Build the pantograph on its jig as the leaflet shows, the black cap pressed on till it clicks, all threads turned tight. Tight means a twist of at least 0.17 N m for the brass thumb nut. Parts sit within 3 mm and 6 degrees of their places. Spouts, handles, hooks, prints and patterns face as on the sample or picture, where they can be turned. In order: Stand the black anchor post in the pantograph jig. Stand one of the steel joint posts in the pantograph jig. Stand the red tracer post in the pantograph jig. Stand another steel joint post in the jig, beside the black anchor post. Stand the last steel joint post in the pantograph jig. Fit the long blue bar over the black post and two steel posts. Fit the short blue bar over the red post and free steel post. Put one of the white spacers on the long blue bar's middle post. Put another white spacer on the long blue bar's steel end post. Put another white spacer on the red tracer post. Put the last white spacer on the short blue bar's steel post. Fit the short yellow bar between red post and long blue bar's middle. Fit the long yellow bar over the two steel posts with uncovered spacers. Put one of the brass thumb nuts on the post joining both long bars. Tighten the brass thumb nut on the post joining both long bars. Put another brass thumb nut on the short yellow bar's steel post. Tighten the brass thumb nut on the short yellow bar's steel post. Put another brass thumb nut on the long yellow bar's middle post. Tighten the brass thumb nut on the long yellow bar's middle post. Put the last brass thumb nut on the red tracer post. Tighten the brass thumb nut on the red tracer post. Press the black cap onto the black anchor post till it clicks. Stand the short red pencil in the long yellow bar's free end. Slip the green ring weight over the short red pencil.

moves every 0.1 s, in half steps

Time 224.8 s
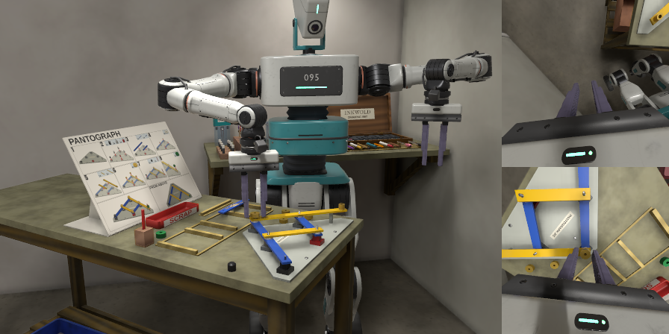C513 R497597535501600500400501493034e438517582 L627571564500600500406500534031e680502616

R500500500498396500500
R500500500498394500500
R500500500498396500500e502492498
R500500500500396500500
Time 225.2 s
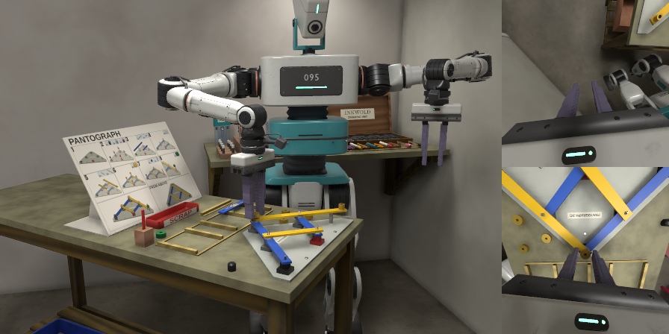C513 R497597535501600499442500418034e438516582 L627571563500600500406500534031e680502616

R500500500500402502500
R500500500500440500500
R500500500500478500500
hold
